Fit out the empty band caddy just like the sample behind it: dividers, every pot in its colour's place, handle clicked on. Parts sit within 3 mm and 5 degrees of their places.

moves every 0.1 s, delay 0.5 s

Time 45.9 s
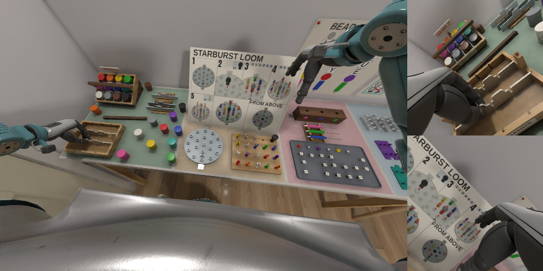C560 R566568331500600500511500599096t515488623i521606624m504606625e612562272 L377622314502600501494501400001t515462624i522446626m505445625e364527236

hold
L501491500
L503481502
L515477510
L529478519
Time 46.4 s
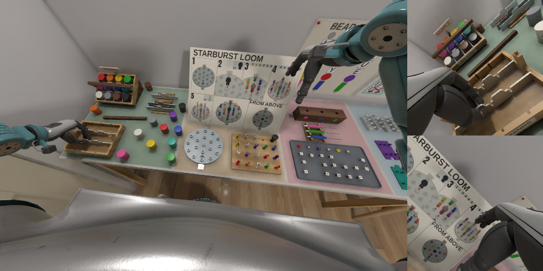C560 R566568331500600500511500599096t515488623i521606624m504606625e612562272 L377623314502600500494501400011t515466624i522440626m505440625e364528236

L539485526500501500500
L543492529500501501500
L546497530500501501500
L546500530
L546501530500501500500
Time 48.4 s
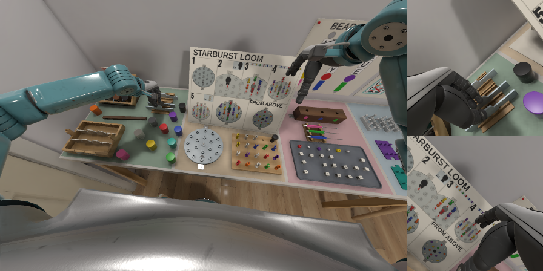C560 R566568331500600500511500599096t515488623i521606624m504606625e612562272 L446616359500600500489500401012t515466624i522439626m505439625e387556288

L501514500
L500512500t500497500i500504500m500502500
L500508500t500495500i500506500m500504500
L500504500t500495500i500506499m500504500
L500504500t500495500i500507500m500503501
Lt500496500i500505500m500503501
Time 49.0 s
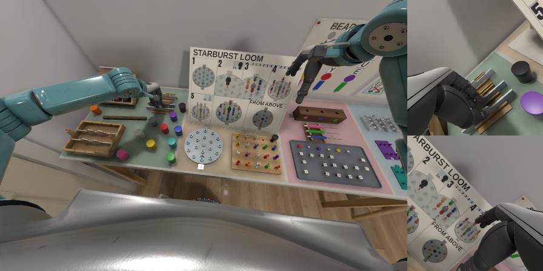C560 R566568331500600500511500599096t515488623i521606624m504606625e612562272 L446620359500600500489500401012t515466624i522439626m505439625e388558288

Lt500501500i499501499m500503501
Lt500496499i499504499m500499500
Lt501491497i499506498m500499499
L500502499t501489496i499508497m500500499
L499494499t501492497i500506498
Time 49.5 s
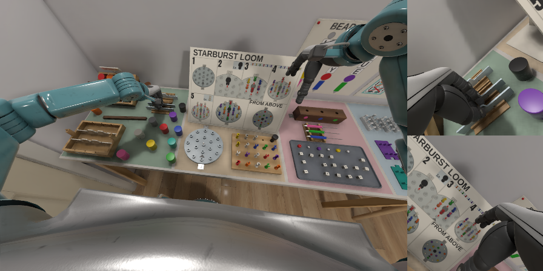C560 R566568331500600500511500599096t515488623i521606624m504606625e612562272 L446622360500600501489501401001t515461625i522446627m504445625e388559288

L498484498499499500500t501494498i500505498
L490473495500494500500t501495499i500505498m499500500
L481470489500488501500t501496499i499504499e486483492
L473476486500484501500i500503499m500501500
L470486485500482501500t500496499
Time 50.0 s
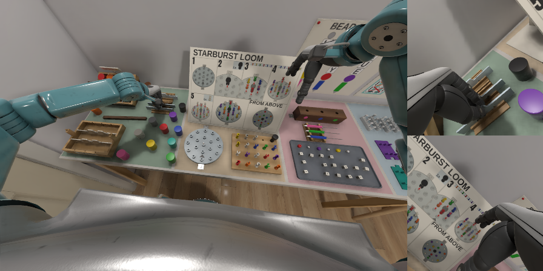C560 R566568331500600500511500599096t515488623i521606624m504606625e612562272 L446622360500600500489500401000t515461624i521447626m504446624e388558288

R500500500 L469493484500481500500t500497499
L469496484500481500500i499502499
L469498484500481501500m500501499
L469499484500481501500
L468500484501481501500t501497499
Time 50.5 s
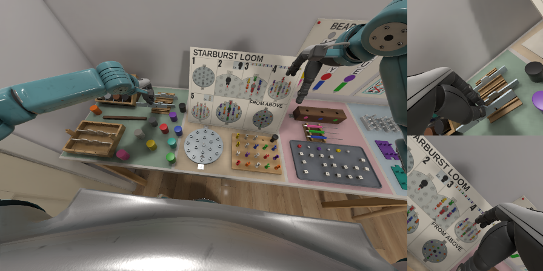C560 R566568331500600500511500599096t515488623i521606624m504606625e612562272 L437609355499600501508501400000t515461625i521447626m504445625e381552283

L468500484501481501500
L468501483500481501500
L469500484500480501500
L469500484500480501500
L468500484500481501500
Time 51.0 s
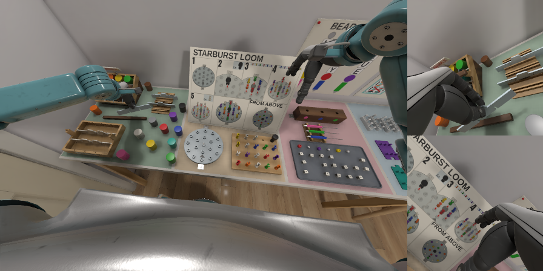C560 R566568331500600500511500599096t515488623i521606624m504606625e612562272 L420608346499600501542502409000t514461624i521447626m504445625e375549275

L468500483500481501500
L469500483500481501500
L469500484500481501500
L469501485501481501500
L470501485501482501500
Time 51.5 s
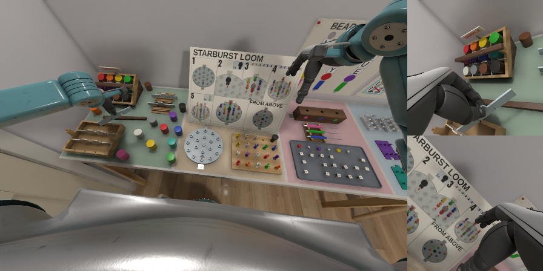C560 R566568331500600500511500599096t515488623i521606624m504606625e612562272 L403608337497600502572503431000t515461624i521447626m504445625e371546267

L471501485500482500500
L472502485500482500500
L474504486500484501500
L480507490500488501500
L487510494500492500500
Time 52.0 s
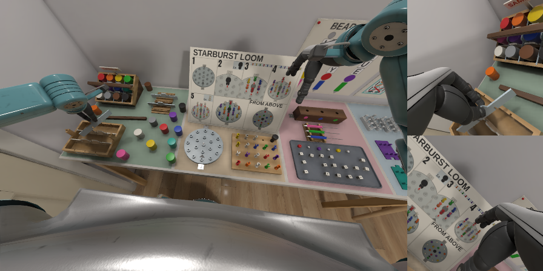C560 R566568331500600500511500599096t515488623i521606624m504606625e612562272 L386608328495600502592505460000t515461624i521447626m504445625e368543260

L494507497
L498502499
L500500500500500501500
hold
hold
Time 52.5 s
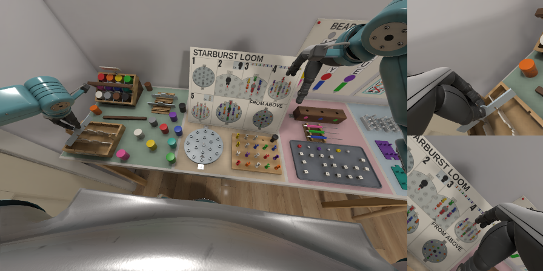C560 R566568331500600500511500599096t515488623i521606624m504606625e612562272 L373610321495600500599505487000t515461624i521447626m504445625e367541257

hold
L500500500499499500500
L500501501498498500500
L500502501497497500500
L500502501497496500500
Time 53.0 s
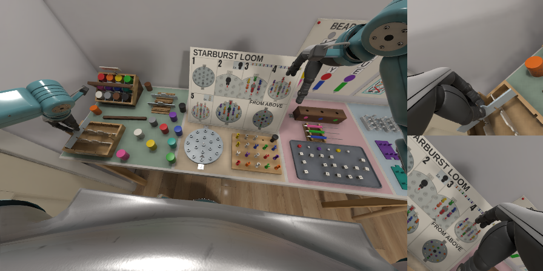C560 R566568331500600500511500599096t515488623i521606624m504606625e612562272 L372612321494600500599506489000t515461624i521447626m504445625e367541257

L500502501497496501500
L500502501498497501500
L500503501498498501500
L500504500
L500504500
L500503500
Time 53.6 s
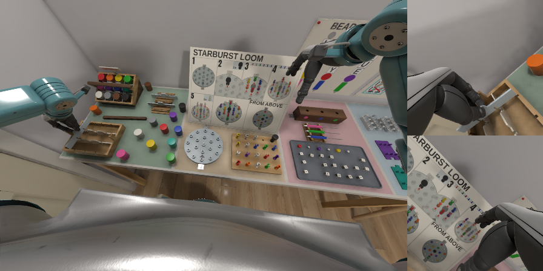C560 R566568331500600500511500599096t515488623i521606624m504606625e612562272 L372612321494600496600506494000t515461624i521447626m504445625e368544261

L500504500
L500504500
L500503501
L500503502
L500503501501500499500
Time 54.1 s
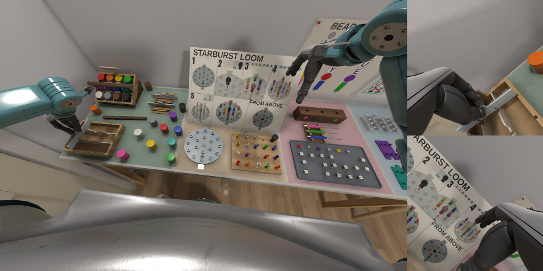C560 R566568331500600500511500599096t515488623i521606624m504606625e612562272 L372614321493600493600507496000t515461624i521447626m504445625e369545262

L500502500502500499500
L500503499503500500500
L500504498503500500500
hold
L500501499501500500500
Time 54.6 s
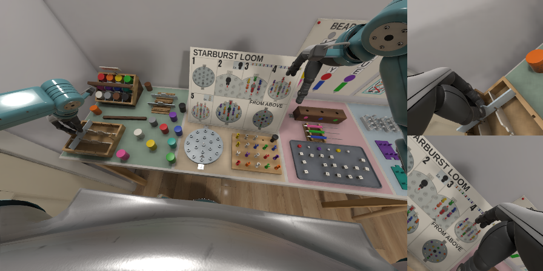C560 R566568331500600500511500599096t515488623i521606624m504606625e612562272 L372616322493600493600507496000t515461624i521447626m504445625e369546262

L500500500
hold
L500500500t500495499i500503499
L500504500501500500500t500493498i500505498m500502499
L500507499
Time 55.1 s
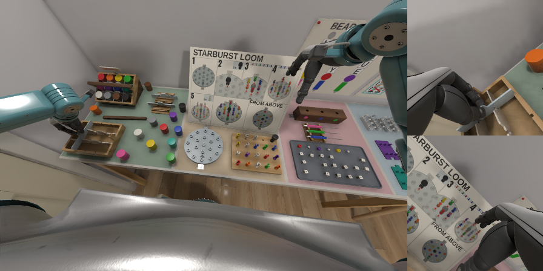C560 R566568331500600500511500599096t515488623i521606624m504606625e612562272 L372617321494600497600506497000t515461624i521447626m504445625e368545261

L500509499
L500508499t500495498i500504499
L500506500t500498500i500501500m500501500
L500503500t500501500i500499500m500499500
Lt500501500m500498500
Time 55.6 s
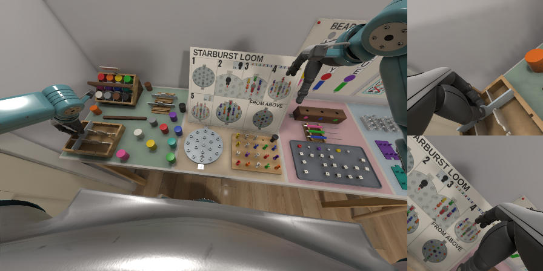C560 R566568331500600500511500599096t515488623i521606624m504606625e612562272 L372619321494600499600506497000t514461624i521447626m504445625e368546261

Lt500502500i500498500m500498500
Lt500503500i500497500m500497500
Lt500505500i500494500m500496500
Lt501504500i500494500
Lt501502500
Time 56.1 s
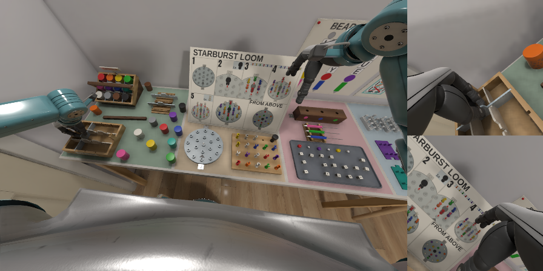C560 R566568331500600500511500599096t515488623i521606624m504606625e612562272 L372621321494600499600506497002t514462624i522446626m504444625e369547262

L500499501
L503492502500502500500
L507485504500505500500
L515483508500509499500e500493502
L522484513500514499500
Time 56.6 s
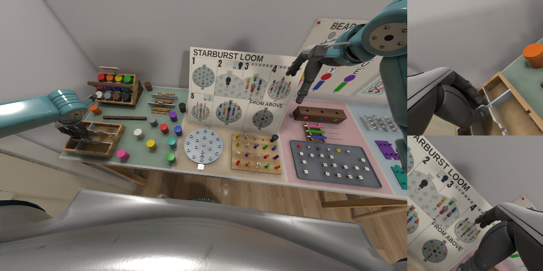C560 R566568331500600500511500599096t515488623i521606624m504606625e612562272 L372621321494600499600506497012t515467625i522440626m504440625e369547262

L526488516500517499500
L528492517499518500500
L528494517499518499500
L528496517500517499500
L528498517500517499500
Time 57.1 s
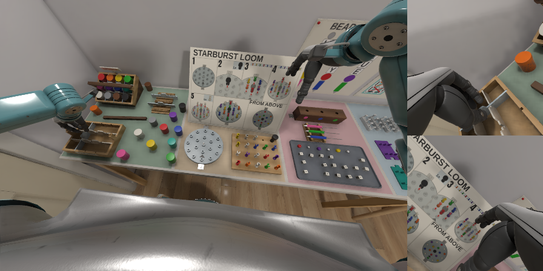C560 R566568331500600500511500599096t515488623i521606624m504606625e612562272 L378615325494600500598506483013t515467624i522439626m504439625e369545262

L528499517500518499500
L528499517500518499500
L528499517500518499500
L529500517499518499500
L529501517499518499500
